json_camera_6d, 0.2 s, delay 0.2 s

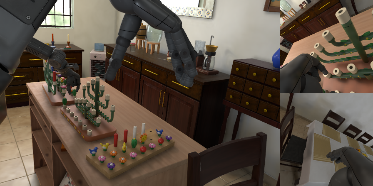R 12 -30 391, -9 94 33, 98 2 19, 96, tips 15 -12 123, 21 106 124, 4 106 125, -13 107 122, -28 104 102. L -365 -12 1342, -9 94 34, -43 27 -86, 26, tips 15 -18 124, 15 -75 125, 7 -43 74, -10 -41 65, -22 -40 58. Base. Camera 637, 8 -94 -34
{"right": {"position": [0.012, -0.030, 0.391], "rotation": [-0.174, -0.342, 0.923, 0.981, 0.021, 0.193], "gripper": 0.096, "thumb": [0.015, -0.012, 0.123], "index": [0.021, 0.106, 0.124], "middle": [0.004, 0.106, 0.125], "ring": [-0.013, 0.107, 0.122], "little": [-0.028, 0.104, 0.102]}, "left": {"position": [-0.365, -0.012, 1.342], "rotation": [0.897, 0.227, -0.379, -0.432, 0.268, -0.861], "gripper": 0.026, "thumb": [0.015, -0.018, 0.124], "index": [0.015, -0.075, 0.125], "middle": [0.007, -0.043, 0.074], "ring": [-0.010, -0.041, 0.065], "little": [-0.022, -0.040, 0.058]}, "base": [0.000, 0.000, 0.000]}

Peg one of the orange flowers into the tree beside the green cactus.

{"right": {"position": [0.012, -0.030, 0.391], "rotation": [-0.174, -0.343, 0.923, 0.981, 0.022, 0.193], "gripper": 0.096, "thumb": [0.015, -0.012, 0.123], "index": [0.021, 0.106, 0.124], "middle": [0.004, 0.106, 0.125], "ring": [-0.013, 0.107, 0.122], "little": [-0.028, 0.104, 0.102]}, "left": {"position": [-0.293, -0.002, 1.265], "rotation": [0.773, 0.270, -0.574, -0.629, 0.206, -0.750], "gripper": 0.026, "thumb": [0.015, -0.018, 0.124], "index": [0.015, -0.075, 0.125], "middle": [0.007, -0.043, 0.074], "ring": [-0.010, -0.040, 0.066], "little": [-0.021, -0.039, 0.060]}, "base": [0.000, 0.000, 0.000]}
